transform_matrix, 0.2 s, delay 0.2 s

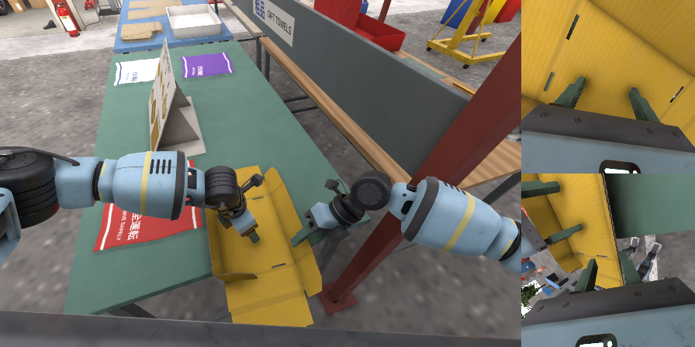R 403 -87 857, -17 56 -81, 24 -77 -58, 41. L 462 57 817, 14 -20 -97, -82 -58 0, 80. Base. Camera 141 3 1395, 67 3 -75, 5 -100 0
right matrix: 0.955 0.243 -0.172 0.403 0.298 -0.775 0.558 -0.087 0.003 -0.584 -0.812 0.857; gripper: 0.041
left matrix: 0.561 -0.815 0.140 0.462 -0.791 -0.579 -0.196 0.057 0.241 -0.001 -0.970 0.817; gripper: 0.080
base: 0.000 0.000 0.000

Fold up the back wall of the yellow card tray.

right matrix: 0.955 0.242 -0.171 0.420 0.296 -0.771 0.564 -0.074 0.005 -0.590 -0.808 0.866; gripper: 0.037
left matrix: 0.563 -0.814 0.141 0.462 -0.791 -0.581 -0.192 0.058 0.239 -0.003 -0.971 0.806
